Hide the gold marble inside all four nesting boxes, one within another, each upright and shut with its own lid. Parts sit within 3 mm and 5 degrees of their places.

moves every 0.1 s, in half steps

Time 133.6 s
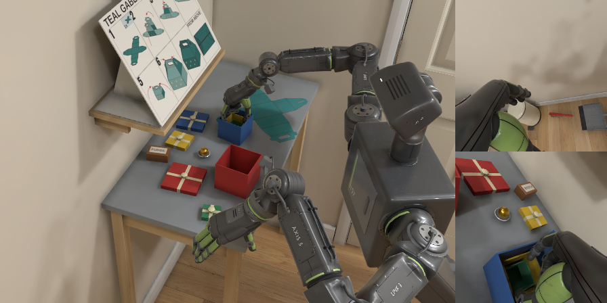C541 R525794633501600499401501484027t516515624i521578624m505536572r491533567l480534562e622735633 L511745452499600500600501507096t515512623i521394624m504394625r487393622l472396602e565722387

hold
hold
Rt501500501i500492502
Rt501502501i501492502
Ri501492502
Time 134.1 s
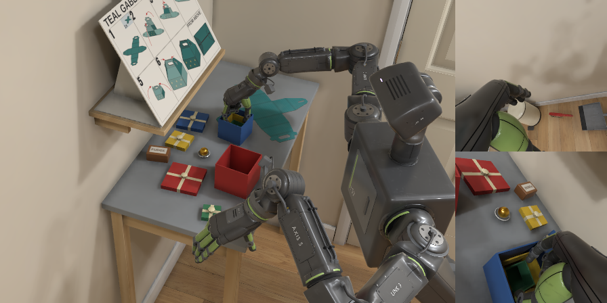C541 R525794633501600499401501484024t516516625i521572626m505536572r491533567l480534562e622735633 L511745452499600500600501508096t515512623i521394624m504394625r487393622l472396602e565722387

Rt499502500i500495500
Ri499501500
R501496496i499503499
Rt499500499
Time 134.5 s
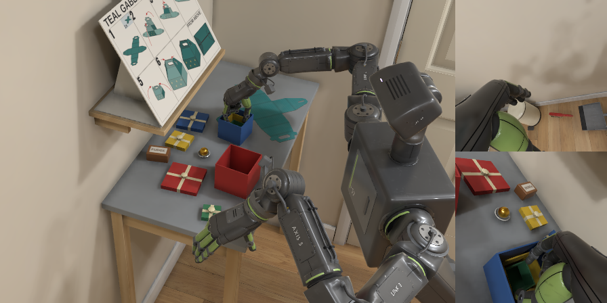C541 R525794633501600499401501484022t515517625i521572626m505536572r491533567l480534562e622735633 L511745452499600500600501507096t515512623i521394624m504394625r487393622l472396602e565722387

Rt499500500
Rt499500500i500501500
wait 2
R502488498500498502500
R502478498501496504500
R502474498501496504500
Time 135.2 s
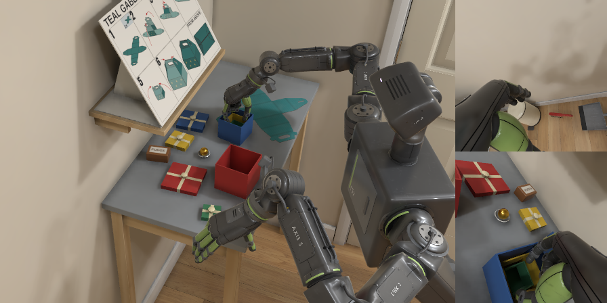C541 R525792633500600500401500483023t514517625i521573625m505536572r491533567l480534562e623735633 L511745452499600500600501508096t515512623i521394624m504394625r487393622l472396602e565722387

R502480498502496502500
R502488498
hold
hold
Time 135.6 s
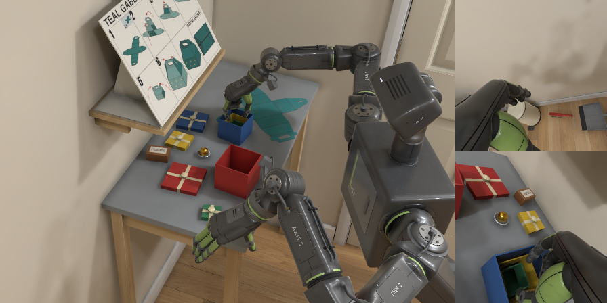C541 R525789633499600501402499481023t514517625i521573625m505536572r491533567l480534562e623735633 L511745452499600500600501508096t515512623i521394624m504394625r487393622l472396602e565722387

hold
Rt500483500i500516500
Rt500482500i500519500
Ri500517500
Ri500510499
